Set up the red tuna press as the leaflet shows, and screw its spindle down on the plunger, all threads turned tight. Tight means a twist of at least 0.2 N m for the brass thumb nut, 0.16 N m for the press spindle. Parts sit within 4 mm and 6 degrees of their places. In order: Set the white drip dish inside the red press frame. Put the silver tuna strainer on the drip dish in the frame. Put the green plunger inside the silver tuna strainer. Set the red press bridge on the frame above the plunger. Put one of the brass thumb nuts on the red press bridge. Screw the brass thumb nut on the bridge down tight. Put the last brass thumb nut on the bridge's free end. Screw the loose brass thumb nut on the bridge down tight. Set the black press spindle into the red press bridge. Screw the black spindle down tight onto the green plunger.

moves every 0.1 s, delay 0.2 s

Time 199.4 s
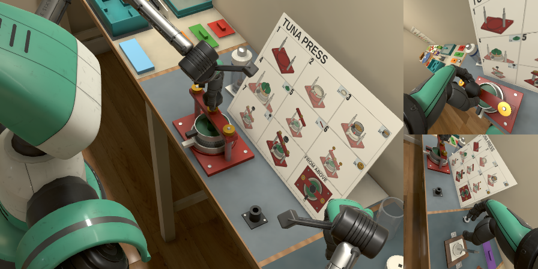C548 R558721385500600500523500597034t515522624i523571626m506571625r490540566l479539560e504700300 L506726485499600500464499407038t517480624i524427625m506426625r490460562l479459555e428651511

L499499501500558500500t499477494i499511498m499511497r500499497l500500498e451531524
L499499501500554499500t499480495i499510498m500510497l500499498
L499498501500548499500t499482495i499509498r500499498l500499498
L500498501499545499500t499484497i499508499m500509498r500499498
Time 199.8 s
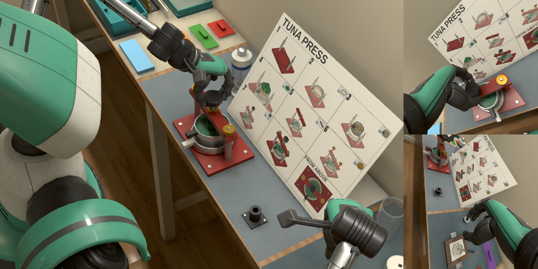C548 R558721385500600500523500597034t515522624i523571626m506571625r490540566l479539560e504700300 L506726485499600501406499467038t516480624i524427625m506426625r490459558l479459553e409664522

L501498501499545500500t499483496i498509498m500510497e493525508
L501498501500546500500t500477495i498511498m500512497r500499499e502527508
L501498502500547500500r500499499e514526506
L501498502499549500500
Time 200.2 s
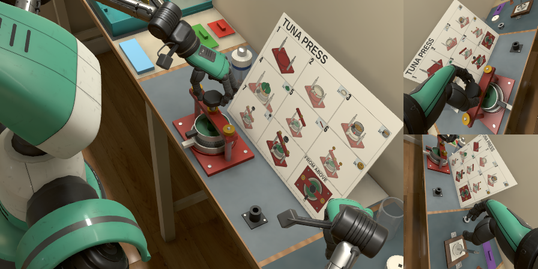C548 R558720385500600500523500597034t515522624i523571626m506571625r490540566l479539560e504699300 L506726485499600501406499533039t515481624i524428625m506426625r490458556l478458551e406674525

L501498501499553500500i499510498
L501498501499556500500t498479495m500511497
L501498501499558501500t498480495i499509498m500510497
L502498500500559501500t498481495e553502486
